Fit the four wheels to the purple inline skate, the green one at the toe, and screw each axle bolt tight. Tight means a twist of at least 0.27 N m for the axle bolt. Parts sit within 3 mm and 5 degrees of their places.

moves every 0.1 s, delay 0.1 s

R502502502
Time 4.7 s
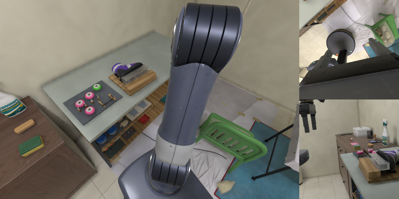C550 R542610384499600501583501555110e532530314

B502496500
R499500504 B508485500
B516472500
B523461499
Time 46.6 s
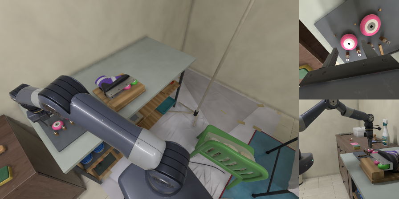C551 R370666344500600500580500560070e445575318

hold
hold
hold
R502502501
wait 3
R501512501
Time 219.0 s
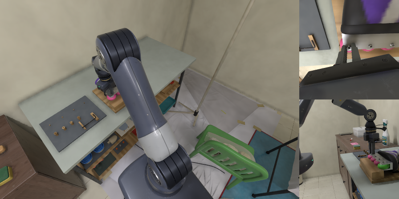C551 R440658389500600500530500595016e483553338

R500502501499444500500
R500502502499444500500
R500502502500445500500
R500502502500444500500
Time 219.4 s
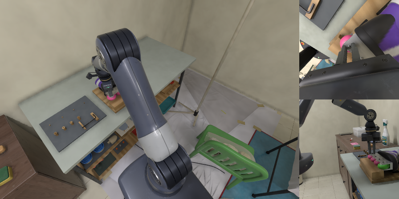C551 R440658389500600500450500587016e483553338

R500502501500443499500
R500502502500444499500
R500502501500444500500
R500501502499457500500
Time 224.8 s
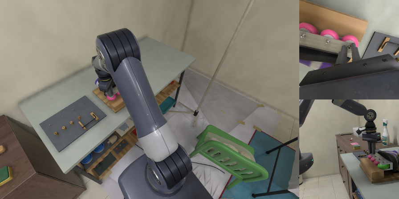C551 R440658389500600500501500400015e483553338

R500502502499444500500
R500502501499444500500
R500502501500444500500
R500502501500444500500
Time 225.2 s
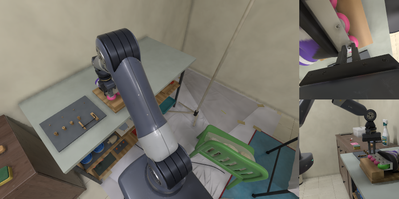C551 R440658389500600500575500434015e483553338

R500501502500444499500
R500501502500445499500
R500502502499444500500
R500502502499444500500
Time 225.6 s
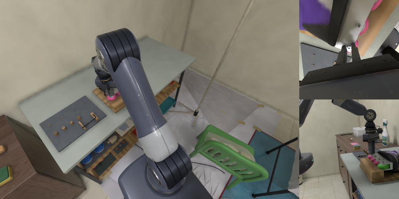C551 R440658389500600501599500512015e483553338

R500502502500445499500
R500502501500444499500
R500502501499444499500
R500502502499444500500
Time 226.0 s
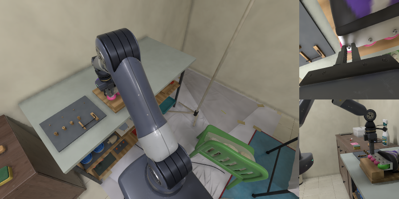C551 R440658389500600500558500581015e483553338

R500502502500444500500
R500502502500444500500
R500502501500444499500
R500502502500444499500
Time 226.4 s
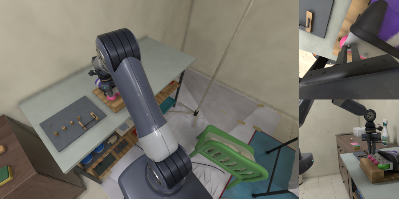C551 R440658389500600500479500598015e483553338

R500502502499444500500
R500502502499444500500
R500502501500444499500
R500502501500444499500
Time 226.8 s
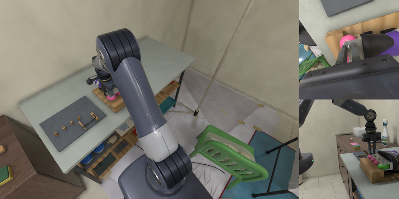C551 R440658389500600500413500549015e483553338

R500502502500457500500
R500502502500478500500
hold
hold
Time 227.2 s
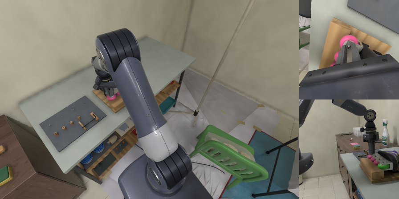C551 R440658389500600501400500501015e483553338

R500502502499500500485
hold
hold
hold
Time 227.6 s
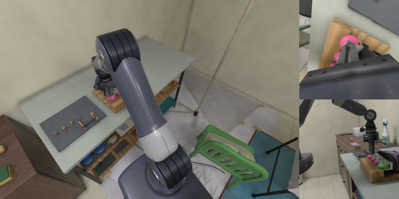C551 R440658389500600500400500501009e483553338

R500502502500513500500
R500502502500535501500
R500502502500550501500
R500502502500555500500
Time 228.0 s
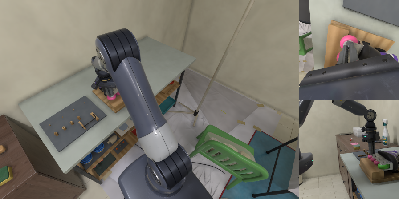C551 R440658389500600500406500535009e483553338

R500502502500556500500
R500502502500556500500
R500502502500556500500
R500502502500555500500
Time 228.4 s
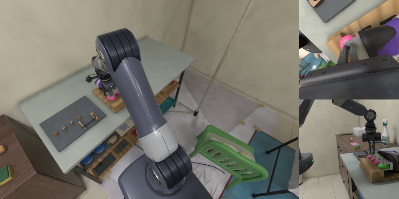C551 R440658389500600500462500592009e483553338

R500501502500556500500
R500501502500556501500
R500501502501556501500
R500501502500556500500
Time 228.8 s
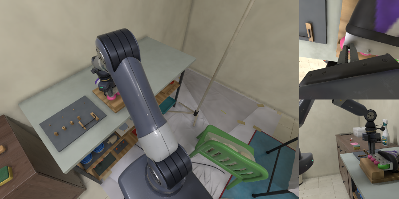C551 R440658389500600500543500590009e483553338

R500501502500556500500
R500501502500556500500
R500501502500556500500
R500501502500556500500
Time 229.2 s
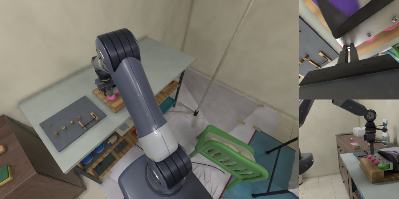C551 R440658389500600500596500529009e483553338

R500501502500556501500
R500501502501556501500
R500501502500556500500
R500501501500556500500
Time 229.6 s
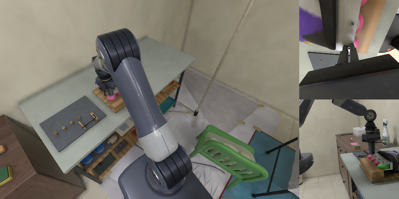C551 R440658389500600500585500448009e483553338

R500501501500556500500
R500501502500556500500
R500501502500557501500
R500501502500556501500
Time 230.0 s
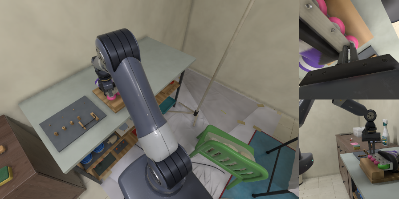C551 R440658389500600500519500402009e483553338

R500501502500556500500
R500501502500555500500
R500501502500544500500
R500501501500522500500
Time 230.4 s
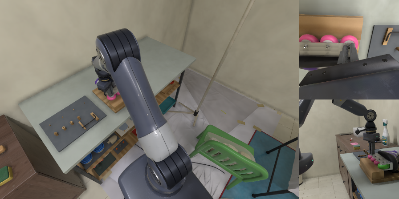C551 R440658389500600500442500419009e483553338

hold
hold
hold
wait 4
R500501501500500500515
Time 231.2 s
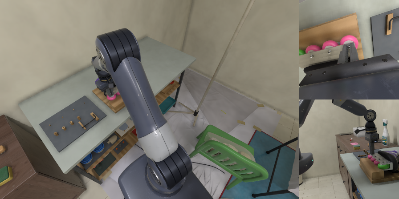C551 R440658389500600500433500425009e483553338

R500501501500500500511
hold
hold
hold
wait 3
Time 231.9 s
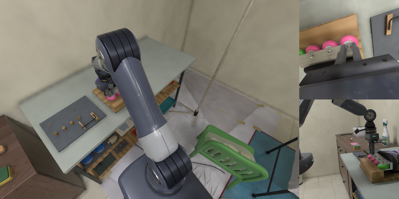C551 R440658389500600500433500426020e483553338

R500502502
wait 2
R500496502
R500491502500496500500
R500493502500477500500
R500499502499457499500
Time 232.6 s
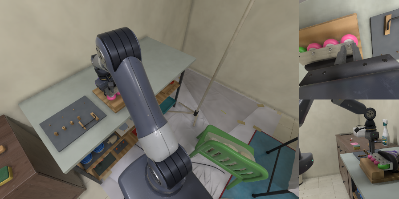C551 R440655389500600501445500417020e484552337

R500502502499447499500
R500502501500444500500
R500502501500445500500
R500502502499445500500
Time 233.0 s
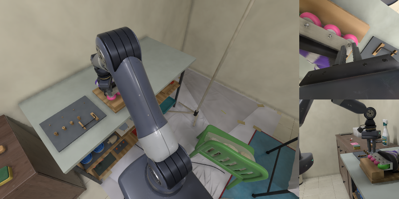C551 R440655389500600501522501402020e484551337

R500502502499445499500
R500502502500444500500
R500502501500444500500
R500502502499445499500
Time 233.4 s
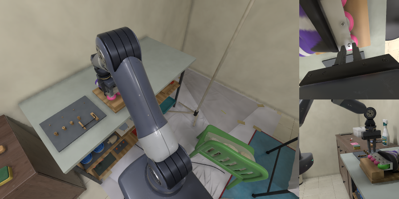C551 R440655389500600501586501450020e484552337

R500502502499444499500
R500502502500444500500
R500501501500444500500
R500502501499445499500
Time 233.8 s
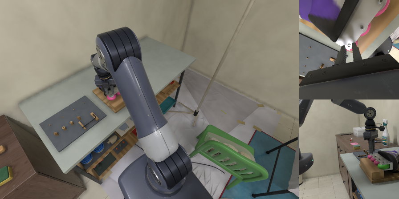C551 R440655389500600501595500530020e484552337

R500502502499445499500
R499501501500448500508
R497495497502462500500
R494489492504478501500
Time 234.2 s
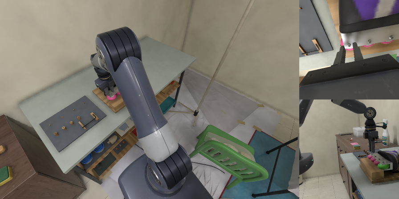C551 R439654388500600502552499585028e484551336

R491488487505484501500
R490489484506483501500
R489491483506482501500
R488491482507482502500
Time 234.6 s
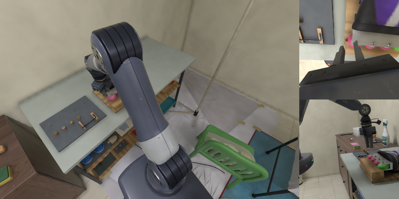C551 R435648381496599510529491595028e485544327

R487492482507482502500
R488491482506482501500
R488492482506482501500
R488492482506483501500
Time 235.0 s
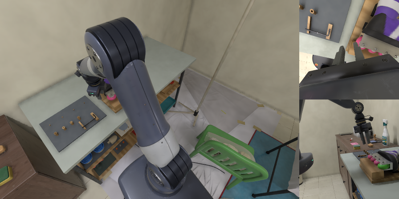C551 R430644373490598519503481598028e487539318

R488491482507483501500
R488491482507482501500
R488491482507482501500
R488492482507482501500
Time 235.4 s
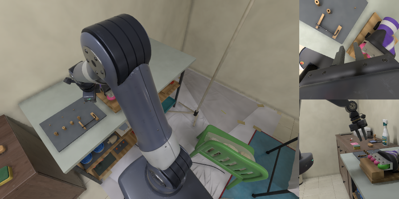C551 R425639364483595526478470593028e490535310

R488492482507482501500
R488491482506482501500
R488491482506483501500
R488492482507483501500
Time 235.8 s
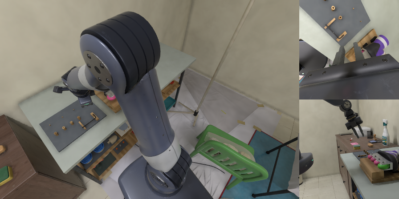C551 R419635356474591531455460580028e494532304

R488492482508482501500
R488491482507483501500
R489492484506486501500
R491494487504489501500
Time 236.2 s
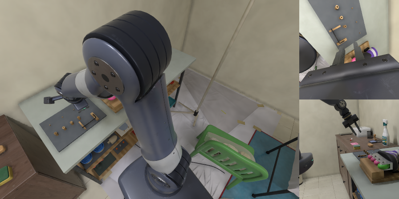C551 R414630347465587534439451562028e497530299

R495497493502493500500
hold
R500502502
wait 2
R500505503e496504495
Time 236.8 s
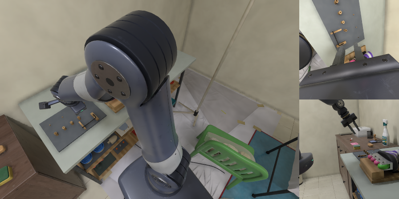C551 R413629345463586534435450557028e498530297

R500511503e496509495
R501518503e497516495
R501523502e497520495
R501528502e495522496
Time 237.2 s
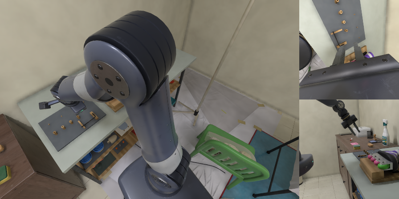C551 R414633343463586534435450557028e499535296

R500527502e495521496
R500526502e495521496
R500522502e497520495
R501521502e498520495
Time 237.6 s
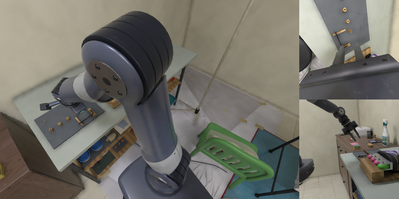C551 R418634342463586534435450557028e502534296

R501521502e498520495
R501523502e497521495
R500523503e497521495
R500522503e498521495
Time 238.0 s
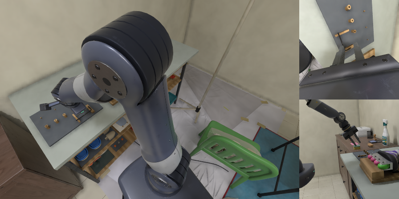C551 R415637337463586534435450557028e499538290

R501522502e498521495
R501522502e498520495
R500522502e498520495
R500522502e498520495
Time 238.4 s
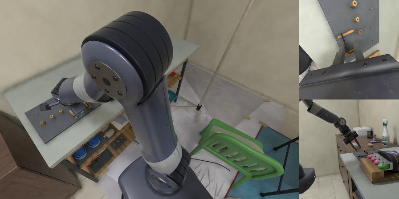C551 R414635339463586534435450557028e498536293

R501520502e500520494
R501514502e502518493
R500507502
hold
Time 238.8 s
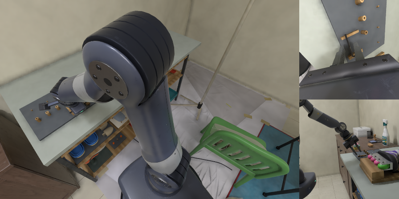C551 R415631341463586534435450557028e500532294

hold
hold
hold
R500506503499500500482
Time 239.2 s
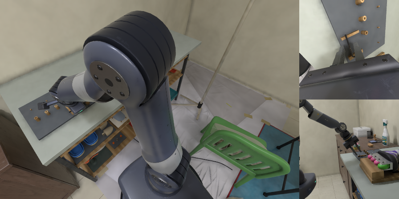C552 R415625340463586534435450558028e500527292

R500509505
R499511505499500500500
R498510505
R498510505
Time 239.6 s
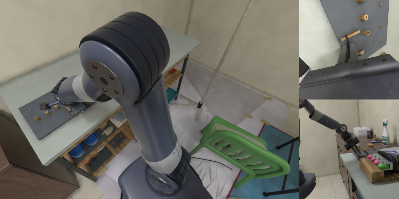C552 R414629341463587534436450558009e497527294

R498510505
R498510505499500500500
R497508504
R498506503
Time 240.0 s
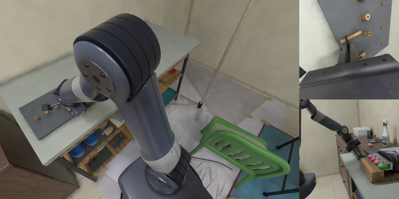C552 R413632342463587533436450559009e494529296

hold
R501503502500500500491
hold
hold
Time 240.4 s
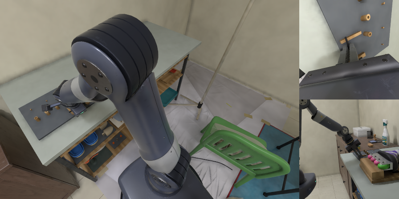C551 R413632342463586534436450558005e494529296

hold
hold
hold
R501492502499499499500
R501482502500498498500
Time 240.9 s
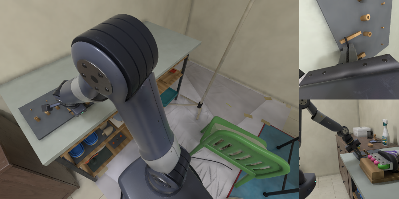C552 R413631342463587534436450558004e495528295

R502480503503494494500
R502483504506489490500
R504485505507487488500
R506486506507487488500
